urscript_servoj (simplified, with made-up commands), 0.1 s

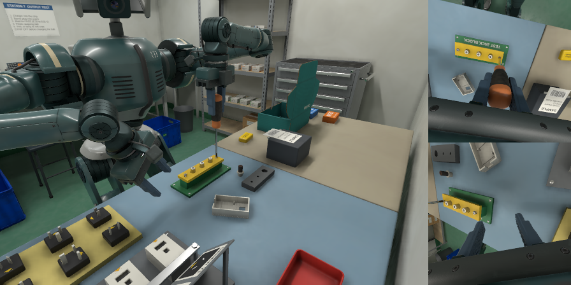R joints 80 63 -85 125 -82 63 38, 370 -140 89, 3 50 -87, 36 -82 -45, 56. L joints 105 35 -83 119 -72 97 -96, 349 94 204, 1 -1 -100, 3 100 -1, 29. Torso joints 344. Base. Camera 775 -405 413, -59 68 -43, 76 65 -1
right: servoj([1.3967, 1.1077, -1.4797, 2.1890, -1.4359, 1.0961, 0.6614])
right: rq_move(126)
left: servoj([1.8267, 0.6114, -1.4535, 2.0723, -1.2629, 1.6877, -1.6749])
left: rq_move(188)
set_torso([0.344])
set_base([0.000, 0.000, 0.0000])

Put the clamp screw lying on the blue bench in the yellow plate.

right: servoj([1.3973, 1.1071, -1.4793, 2.1887, -1.4352, 1.0970, 0.6618])
left: servoj([1.7840, 0.6057, -1.4153, 2.0648, -1.2726, 1.7229, -2.1067])
left: rq_move(255)
set_base([0.000, 0.000, 0.0001])
